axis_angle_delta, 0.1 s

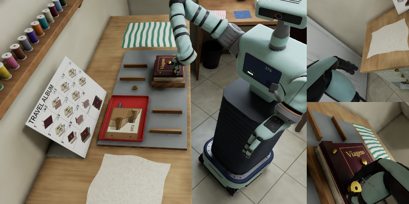R 348 -321 1014, 0 0 -100, -29 -96 0, 18, tips 13 24 104, 20 53 105, 5 56 105. L 497 260 1205, 0 0 -100, -100 0 0, 81, tips 13 10 103, 18 -89 104, 3 -90 105. Base. Camera 903 391 1798, -32 -58 -75, -82 56 -8

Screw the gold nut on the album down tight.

right position: 0.0 0.0 0.0; rotation: 0.00 -0.02 -1.00 24.1; gripper: 0.2; thumb: 0.2 2.3 -0.9; index: -0.1 -0.9 -0.3; middle: 0.0 -1.0 -0.4
left position: 0.0 0.0 0.0
base: 0.0 0.0 0.0
